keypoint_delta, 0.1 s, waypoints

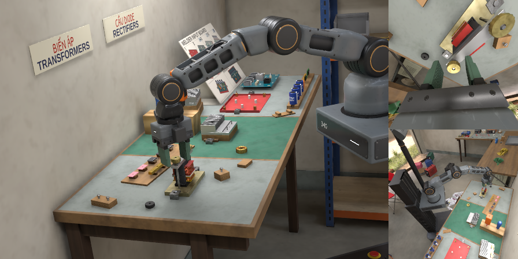R -108 541 1319, 0 100 0, 84 0 54, 48. Base. Camera 644, -4 33 94, 99 10 0

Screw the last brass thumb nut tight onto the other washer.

R501500500529500510469500490 B500500500
